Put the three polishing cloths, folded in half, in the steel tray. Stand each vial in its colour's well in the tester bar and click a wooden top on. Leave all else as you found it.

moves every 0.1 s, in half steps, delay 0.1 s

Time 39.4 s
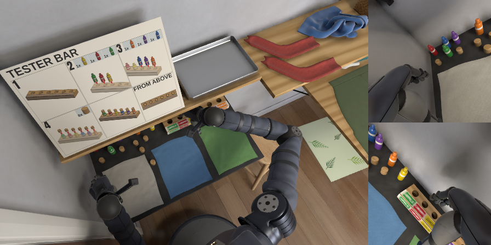C564 R509738367500600500433500574096t515488623i521606624m504606625r487607622l472604602e603711339 L431738295500600500567500426096t515512623i521394624m504394625r487393622l472396602e461755234

hold
R499500498
B500500498
R496500498 L503500503 B501500496
R495500497500498500500 L505500506500502500500 B501500493
R495500497 L504500507 B501500491
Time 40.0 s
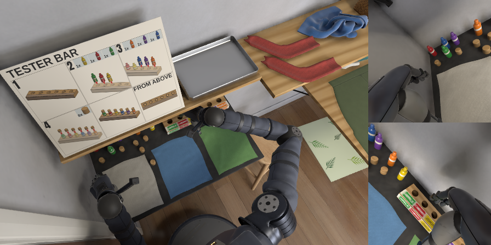C564 R510738367500600500433500574096t515488623i521606624m504606625r487607622l472604602e603712339 L432738297500600500567500425096t515512623i521394624m504394625r487393622l472396602e461755235

R493500495500498500500 L505498506500502500500 B502500490
R488498492500496500500 L507498505 B503500489
R482500491500496500500 L504500505500502500500 B503500487
R481500493500496500500 L502502506 B502500485
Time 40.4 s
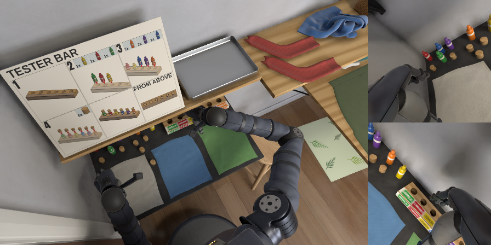C564 R512738367500600500434500575096t515488623i521606624m504606625r487607622l472604602e605712338 L435738302500600500563500422096t515512623i521394624m504394625r487393622l472396602e462754238

R479500491500496500500 L505500506500502500500 B503500483
R478500490500496500500 L507498505 B503500482
R473500489500494500500 L504500505 B503500481
R468500487500492500500 L503500503 B504500480
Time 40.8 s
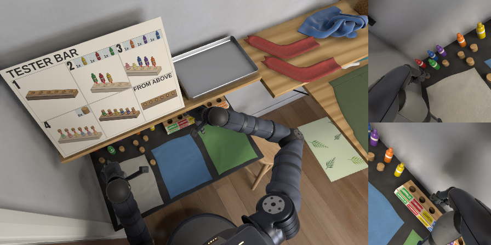C564 R514738367500600500435500576096t515488623i521606624m504606625r487607622l472604602e606715337 L440738311500600500557500418096t515512623i521394624m504394625r487393622l472396602e463754245

R467500486500492500500 L504500502500502500500 B504500479
R466500487500492500500 L503500503 B504500478
R464498485500492500500 L503500503 B504500477
R462500485500492500500 B504500477
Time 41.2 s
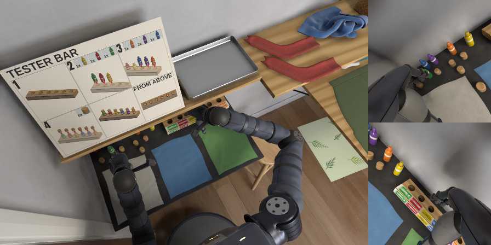C564 R515738368500600500436500576096t515488623i521606624m504606625r487607622l472604602e606716336 L445738318500600500551500414096t515512623i521394624m504394625r487393622l472396602e463754250

R460500487500492500500 L501500502 B504500477
R459498485501492502500 B505500477
R459500485501492502500 B505500476
R459500485500490500500 B504500476
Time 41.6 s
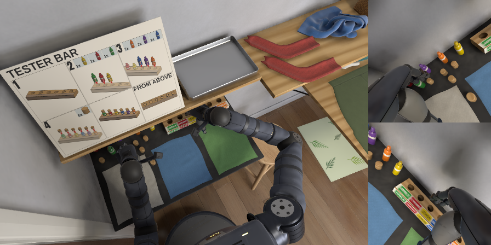C564 R515738368500600500436500577096t515488623i521606624m504606625r487607622l472604602e605718335 L452738326500600500545500411096t515512623i521394624m504394625r487393622l472396602e465754257

R460500484500490500500 B504500477
R460500484500492500500 L500500497 B504500478
R457498486500492500500 B504500479
R458500488500490500500e462510508 L496500498 B504500479
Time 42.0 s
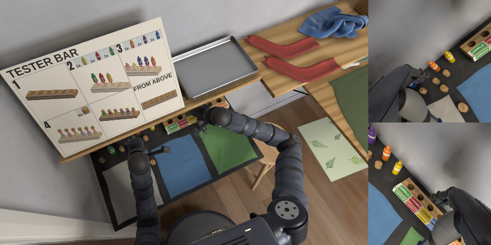C564 R516738368500600500436500577096t515488623i521606624m504606625r487607622l472604602e605720334 L460738334500600500538500407096t515512623i521394624m504394625r487393622l472396602e467754265

R461500488500492500500 L496500498 B504500480
R464500485500492500500 L497500497 B504500481
R466498487500492500500 L497500497 B503500483
R467500489500492500500 L496500498500498500500 B503500484
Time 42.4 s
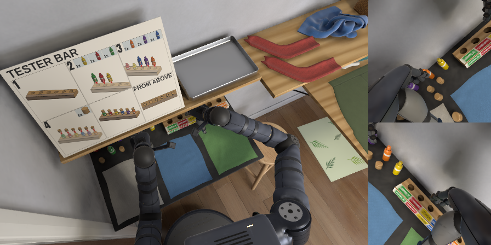C564 R515738368501600500436500577096t515488623i521606624m504606625r487607622l472604602e603721333 L465738340500600500532500405096t515512623i521394624m504394625r487393622l472396602e469754270

R468500490500494500500 L495500497 B503500486
R471500490501494502500 L495500497 B502500487
R472500492501494502500 L495500497 B502500489
R478498492500496500500 L496498495500498500500 B502500491
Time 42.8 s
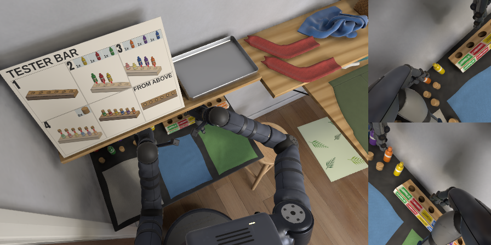C564 R514738368500600500435500576096t515488623i521606624m504606625r487607622l472604602e603721333 L468738343500600500530500405096t515512623i521394624m504394625r487393622l472396602e470754273

R479498494500496500500 L493498495 B501500493
R482500494 L492500496 B501500494
R486500496500498500500 L493500495500498500500 B501500496
R490500498500498500500 L495500497
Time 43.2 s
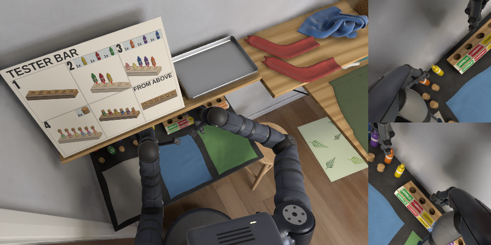C564 R513738367500600500435500576096t515488623i521606624m504606625r487607622l472604602e601721333 L469738344500600500529500404096t515512623i521394624m504394625r487393622l472396602e470754275

R490500498500498500500 L493500495500498500500
R492500499500498500500 L493498495
R494500500
L497500500
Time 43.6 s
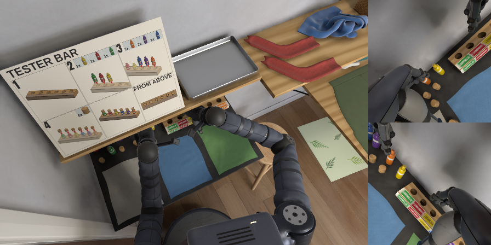C564 R511738367500600500434500575096t515488623i521606624m504606625r487607622l472604602e600721334 L468738343500600500530500405096t515512623i521394624m504394625r487393622l472396602e470754275

hold
L500500500
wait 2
L500500500
hold
Re502496499 Le500498494
R500502500e502494496 Le501494489
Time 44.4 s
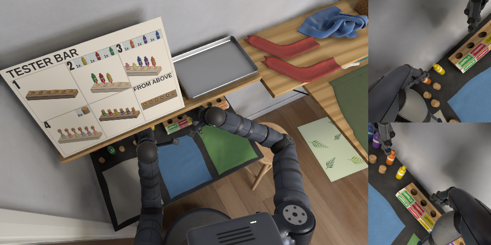C564 R511738367500600500434500575096t515488623i521606624m504606625r487607622l472604602e600721334 L467738343500600500530500405096t515512623i521394624m504394625r487393622l472396602e470754274

Re503492495 Le501492486
Re503490495 Le501492483
Re505486493 L500502500e502490480
Re505484493 L500502500e502486477
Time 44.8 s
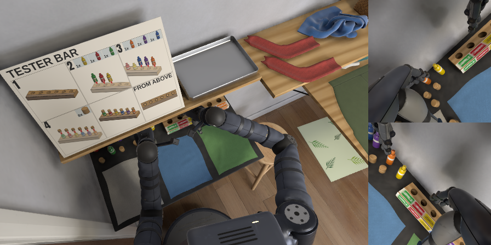C564 R511738367500600500434500575096t515488623i521606624m504606625r487607622l472604602e601718332 L467738343500600500530500405096t515512623i521394624m504394625r487393622l472396602e470752271

Re505484491 Le501484476
Re505482491 Le502482475
Re505480491 Le502480472
Re504478489 Le501476470
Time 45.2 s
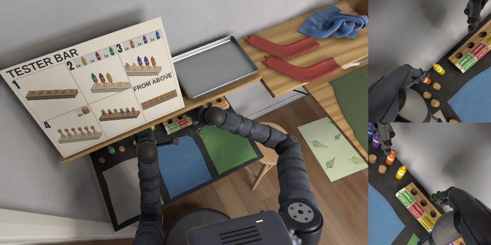C564 R511738367500600500434500575096t515488623i521606624m504606625r487607622l472604602e601715331 L467738343500600500530500405096t515512623i521394624m504394625r487393622l472396602e470749267

Re505476488 Le501474470
Re505476488 Le501474470
Re504476489 Le502474472
Re504476489 Le502472472
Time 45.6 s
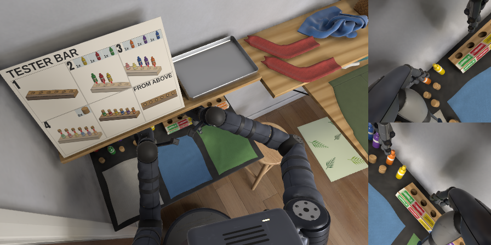C564 R511738367500600500434500575096t515488623i521606624m504606625r487607622l472604602e603709328 L467738343500600500530500405096t515512623i521394624m504394625r487393622l472396602e470742259

Re504474489 Le502470472
Re504474489 Le501468473
Re501474489 Le501468473
Re501474489 Le502468475
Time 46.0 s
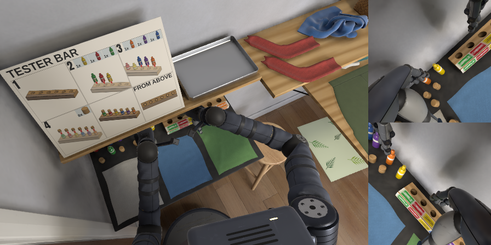C564 R511738367500600500434500575096t515488623i521606624m504606625r487607622l472604602e603703325 L467738343500600500530500405096t515512623i521394624m504394625r487393622l472396602e471734254

Re501474489 Le501468476
Re499474490 Le500466479
Re499474490 Le500466479
Re499474490 Le502466480
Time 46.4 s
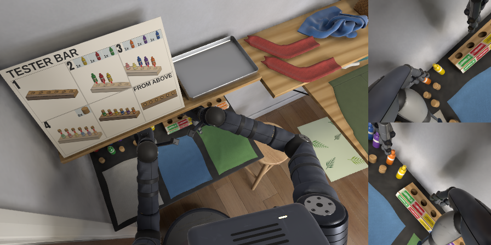C564 R511738367500600500434500575096t515488623i521606624m504606625r487607622l472604602e603697323 L467738343500600500530500405096t515512623i521394624m504394625r487393622l472396602e471727249

Re499478490 Le501470483
R500498500e499480493 Le501474486
Re499484496 Le501478489
Re499486496 L500498500e501482492
